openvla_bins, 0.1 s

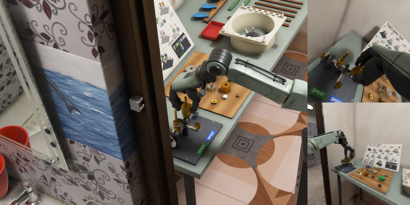R 112 15 1784, 10 72 69, -84 -30 45, 33, tips 19 29 149, 31 81 150, 8 81 150, -14 51 67. Camera 1347, -10 -72 -68

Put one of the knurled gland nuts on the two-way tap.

127 127 128 128 128 128 79 128 126 128 128 130 128 128 130 128 128 128 128
